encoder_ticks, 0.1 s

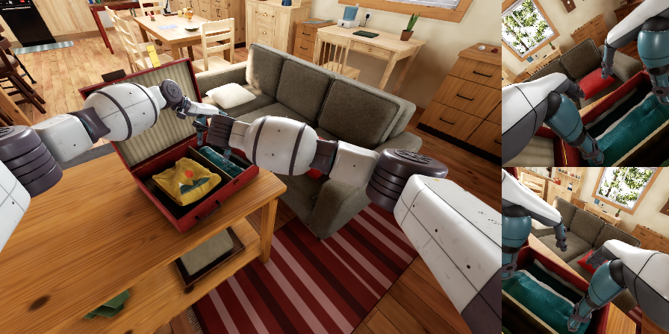R joints 90 17 -82 86 21 -87 105, 849 57 905, 24 10 -97, 83 -53 15, 119, tips 22 -14 152, 30 129 154, 6 130 155. L joints 97 32 -84 56 112 -47 -44, 940 155 904, 3 -12 -99, -58 80 -12, 119, tips 22 14 152, 30 -128 154, 6 -130 155. Torso joints 484. Base. Head 0 45. Camera 195 0 1450, 71 0 -71, 0 -100 0
3067,2243,1117,3032,2288,1055,3241,119,22,-14,152,30,129,154,6,130,155,3156,2408,1094,2681,3319,1514,1547,119,22,14,152,30,-128,154,6,-130,155,484,0,0,2048,2047,2560

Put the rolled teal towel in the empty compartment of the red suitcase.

3059,2244,1110,3029,2265,1068,3251,119,22,-14,153,30,130,154,6,129,155,3140,2408,1107,2680,3326,1528,1530,119,21,14,152,30,-129,154,6,-130,155,484,0,0,2048,2047,2560
